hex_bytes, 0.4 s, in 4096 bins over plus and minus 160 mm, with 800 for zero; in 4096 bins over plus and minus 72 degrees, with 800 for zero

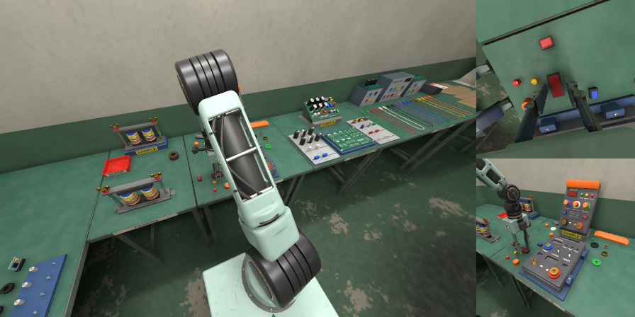R -111 651 523, 0 100 -1, -32 1 95, 44. Base. Camera 682, 0 72 69, 100 0 0

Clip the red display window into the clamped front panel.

7FD808802800800800E52800800800
